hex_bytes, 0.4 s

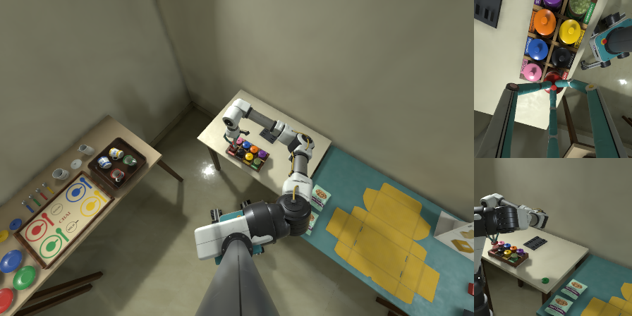R -25 1015 488, 0 100 0, -71 0 -71, 8, tips 0 -9 198, 10 6 199, -9 6 198. Base. Camera 1142, 0 93 36, 100 0 0

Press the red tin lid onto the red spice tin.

7FE7F795D800800800FFF800800800800800800800800800800800800
